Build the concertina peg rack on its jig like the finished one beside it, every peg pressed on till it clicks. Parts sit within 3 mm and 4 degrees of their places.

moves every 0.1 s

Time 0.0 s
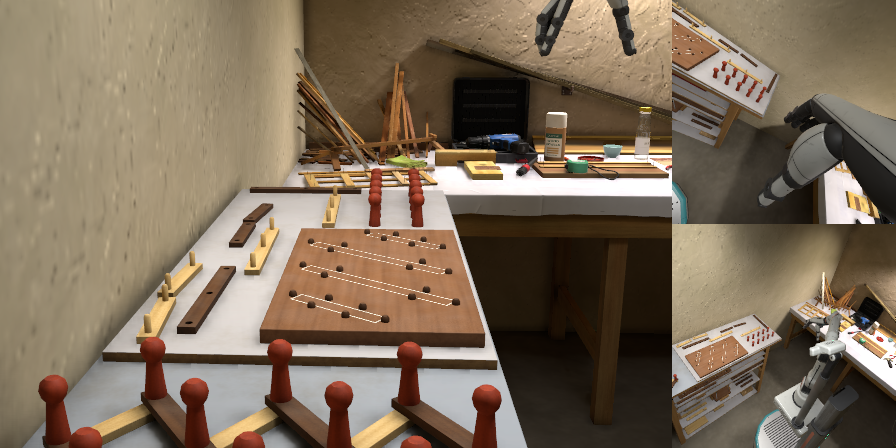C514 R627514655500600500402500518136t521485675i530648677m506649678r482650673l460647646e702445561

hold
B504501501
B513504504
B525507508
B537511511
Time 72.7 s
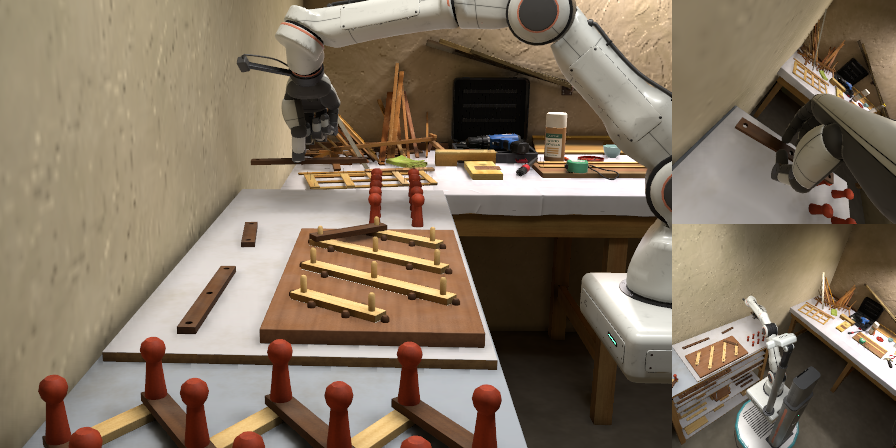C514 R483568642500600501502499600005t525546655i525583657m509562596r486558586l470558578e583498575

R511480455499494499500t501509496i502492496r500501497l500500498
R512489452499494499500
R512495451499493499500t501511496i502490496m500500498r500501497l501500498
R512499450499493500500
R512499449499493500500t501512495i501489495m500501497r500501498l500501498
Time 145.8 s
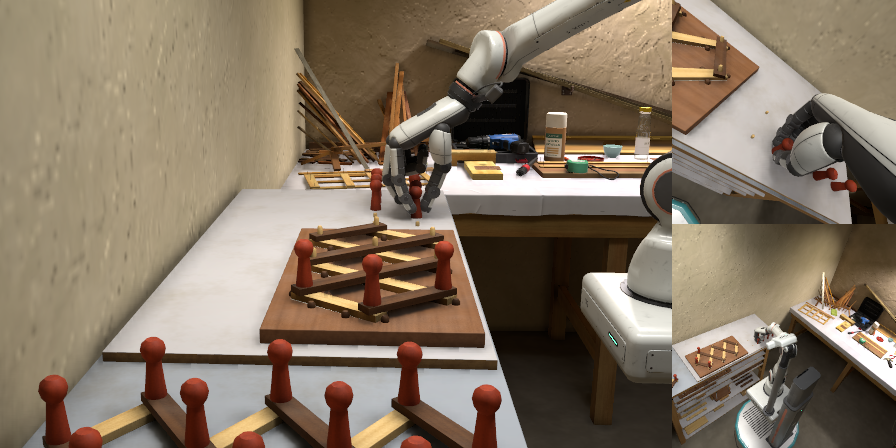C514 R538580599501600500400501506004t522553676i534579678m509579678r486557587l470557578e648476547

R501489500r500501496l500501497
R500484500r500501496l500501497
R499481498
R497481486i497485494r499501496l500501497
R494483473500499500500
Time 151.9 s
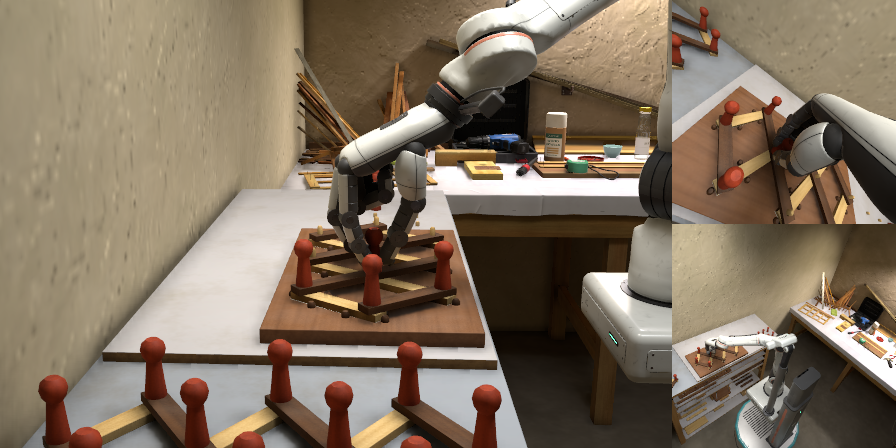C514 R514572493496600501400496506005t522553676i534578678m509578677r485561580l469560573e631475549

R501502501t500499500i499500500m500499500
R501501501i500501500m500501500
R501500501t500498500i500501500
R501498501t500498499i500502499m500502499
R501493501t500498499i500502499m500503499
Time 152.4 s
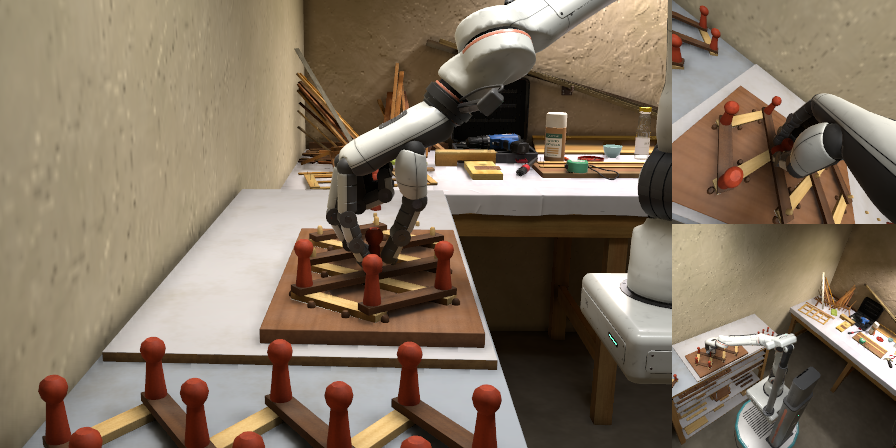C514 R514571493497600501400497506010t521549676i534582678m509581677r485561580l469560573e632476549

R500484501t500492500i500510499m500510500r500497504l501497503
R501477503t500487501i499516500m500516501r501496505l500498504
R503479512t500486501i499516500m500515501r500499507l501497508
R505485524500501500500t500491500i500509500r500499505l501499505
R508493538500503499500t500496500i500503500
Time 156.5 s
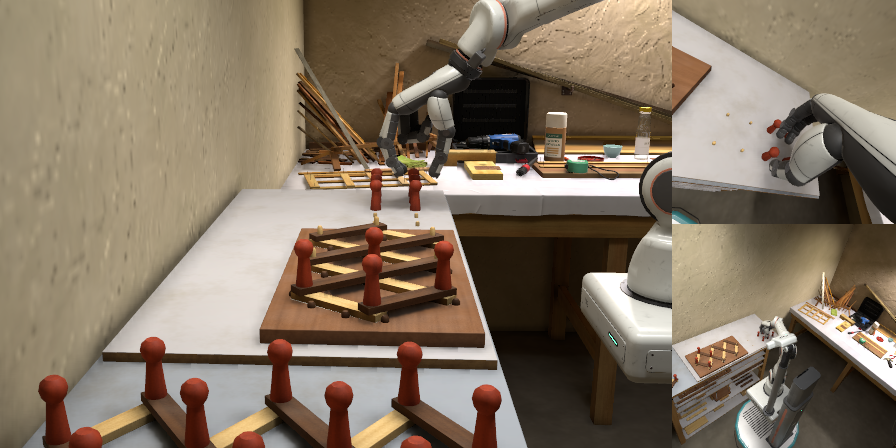C514 R539567614500600500405500532043t521534677i533599678m509598678r486557594l470555585e649476546

hold
hold
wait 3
R501505500t500505500i500497500m500495500
R501510501
R501516501t500505500i500496500m500495500
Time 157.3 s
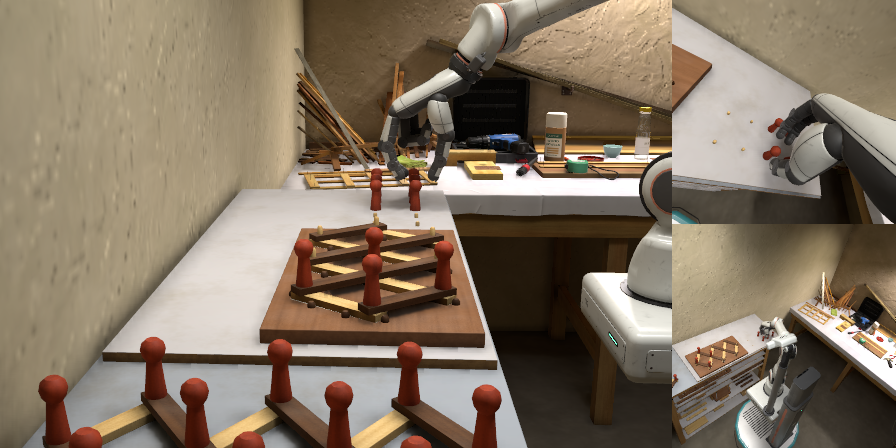C514 R539569614501600500405500531037t521537677i533597678m509595678r486557594l470555585e648476546

R500519500t500504500i500496500m500495500
R500519499t500504500m500495500
R500516500t500504500i500496500m500495500
R501513500t500504500i500496500m500495500
R501509500t500504500m500495500
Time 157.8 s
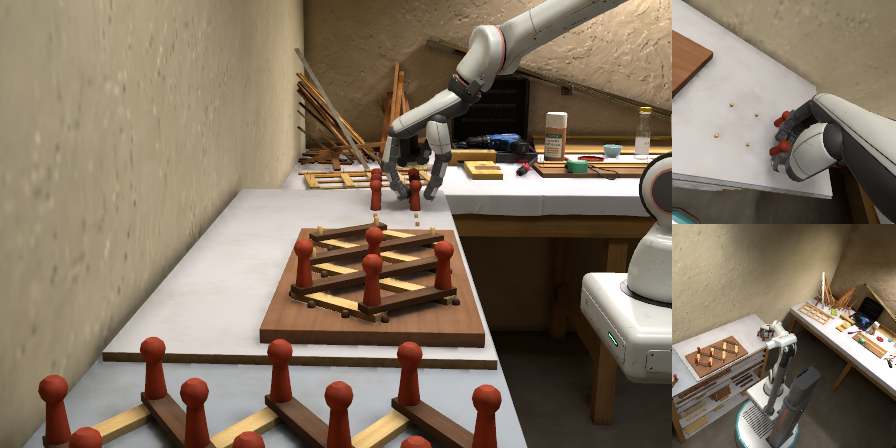C514 R539579614501600500405501532025t522543677i533591678m509588678r486557594l470555585e646476548

R500506500t500504500i500496500m500495500
R500504500t500504500i500496500m500495500
Rt500504500m500495500
R501501499t500504500i500496500m500495500
Rt500504500i500496500m500495500
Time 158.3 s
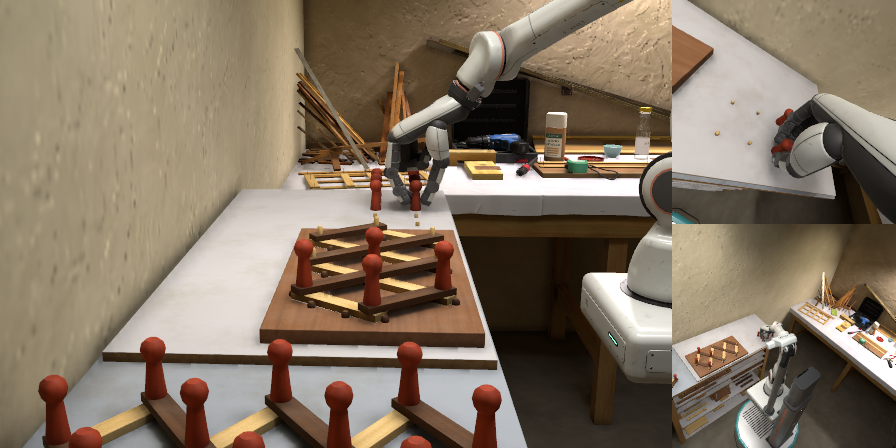C514 R539581614500600500405500532012t522549677i533586678m509580678r486557594l470555585e645475549

R500500500t500504500i500496500m500499500
Rt499500500i500496500
Ri500496500
Rt500507498i500498499m500495498r500500499l500500499
R500499500t502518495i499495498m499490496r500500496l500501497
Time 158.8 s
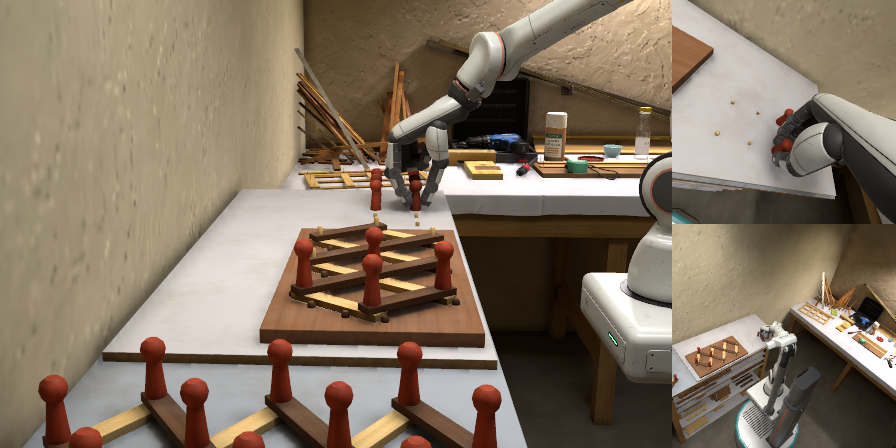C514 R539581614500600500405500532009t521550677i534581678m509579678r486557594l470555585e645475549

R501494500t503522493i498493497m499489495l501501496
R501488500i498492497r500500496
R500484500t502519493i498490496r500500496l501501496
R499482497i498489496m500491496r500500496
R498481486t501519493i498488496r500501496l501501497
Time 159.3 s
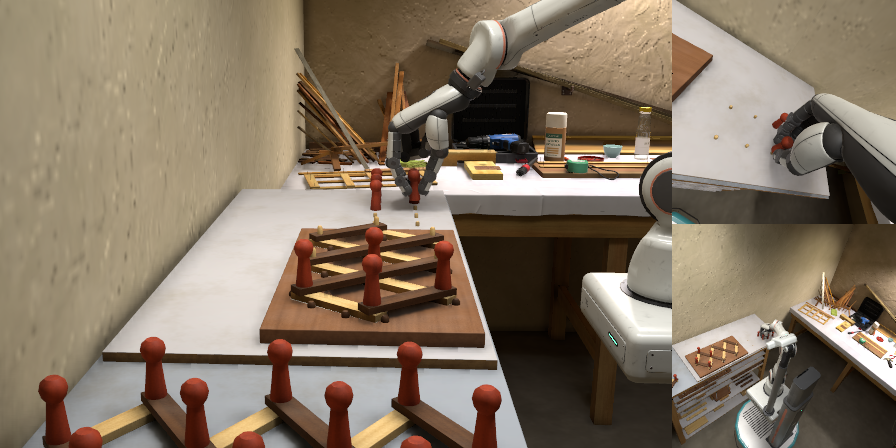C514 R539575614500600500405500532002t522555676i534583678m508574676r486557587l470557579e647476547

R496483472i497487496m500495498r500501496l500501497
R495487459501500501500t501520493i497486495r500501496l500501497
R493488451t502522492i496484494m499495498r500501496l500501497
R494490447t502524491i496483494r500501496l500501497
R494491446m500494498l500501497
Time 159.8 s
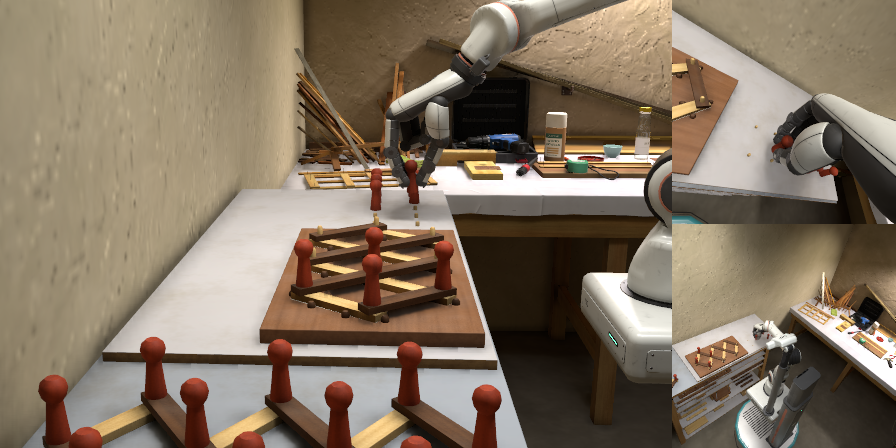C514 R536567592499600502405499532001t522556676i534584678m508572676r486559582l470558574e661478544

R495493445499500501500i496482494r499502498
R496495446i496481493
R497497446499499501500
R497499445
R498501444499500500500
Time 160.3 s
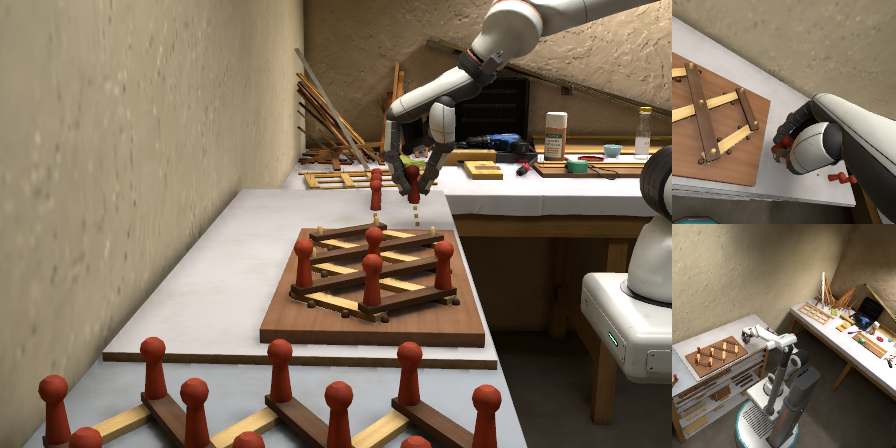C514 R534565562497600503405496532000t522556676i535583679m509572676r486560580l469559572e670481553

R499501445499500500500
R500500445
R501501444499499500500
R502501444
R503501446499500500500
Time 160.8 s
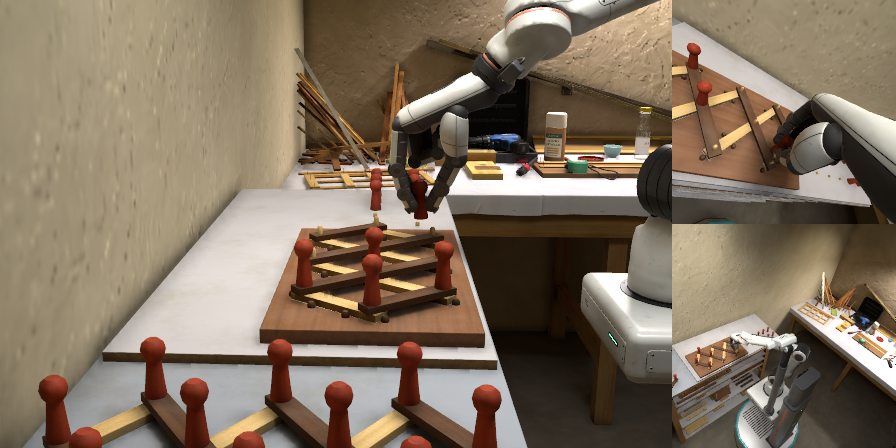C514 R534565532496600504405495532000t522556676i535583679m509572676r486560580l469559572e662479564

R503501445m499496498r500501499
R504501447
R504503458499499499500
R503505472
R502504487t503523491i495480492
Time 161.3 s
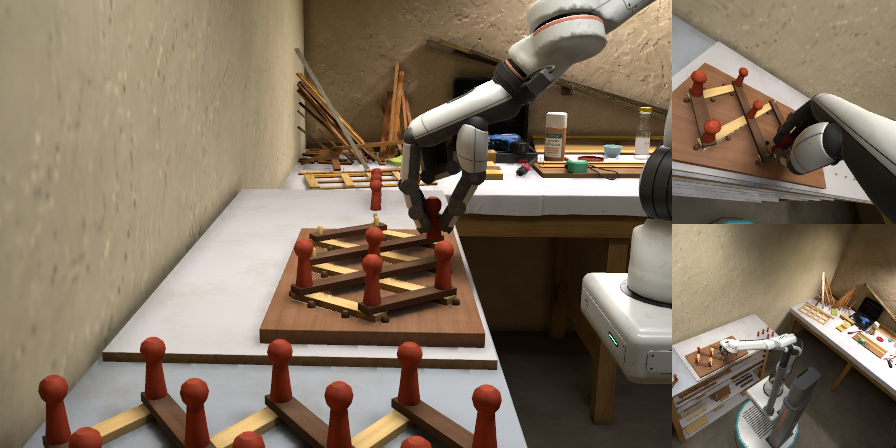C514 R536566508495600505405494531000t521556676i535583678m508572676r486561579l469559572e649476562

R501502496
R500500501499500500500t503520492i496481492m501498499
Rt503515495i497483494m501501501
R500499501
Rm500501501
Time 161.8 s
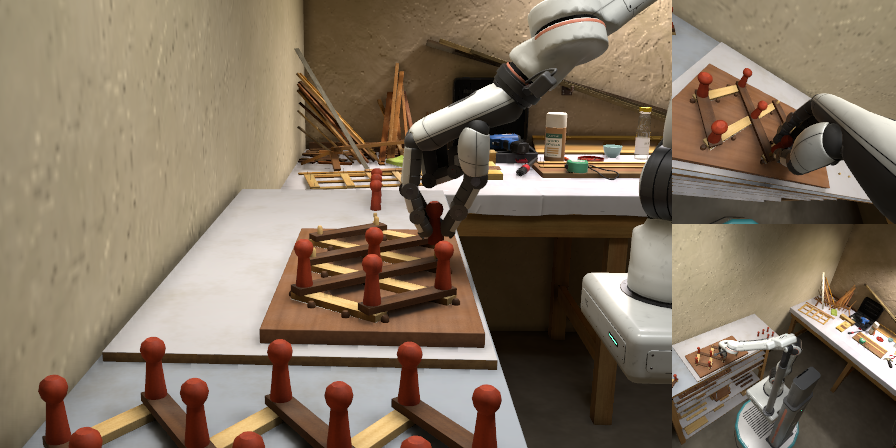C514 R536566506495600504405494532001t522556676i535583678m509572677r486561579l469559572e648476562

hold
hold
hold
hold
hold
R500499502
hold
hold
R501500501
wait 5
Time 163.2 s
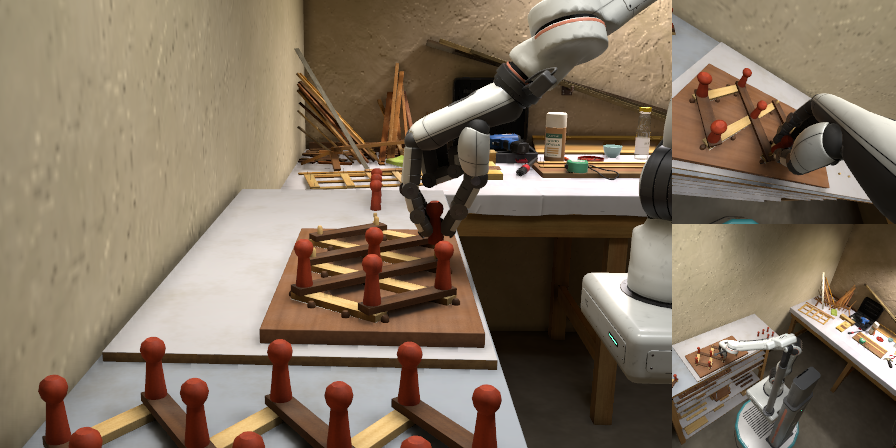C514 R536566507495600504405494532001t522556676i535583678m508572677r486561579l469559572e649476562

R501501501499500501500
R503503501498500503500
R504504502497500504500
R503505502498500504500
R502507502499500502500
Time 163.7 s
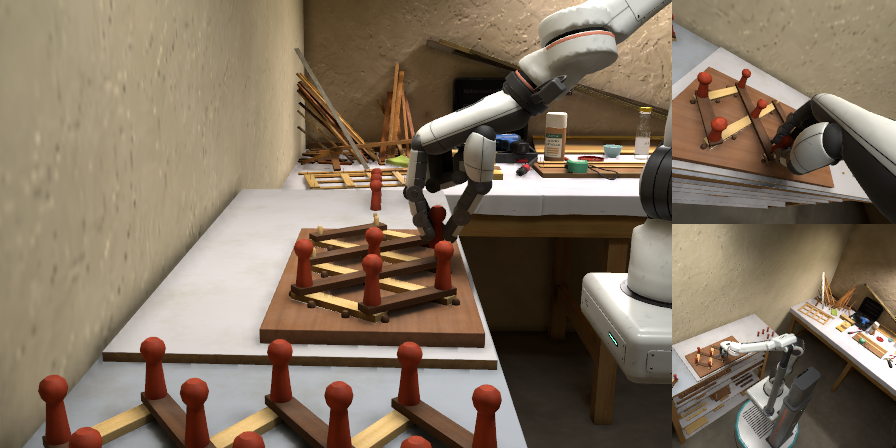C514 R537568507490599501406490532001t522556676i535583678m508572677r486561579l469559572e651477564

R501508501
R500506501
hold
Rt503518494i495481493
Rt504521492i495480491
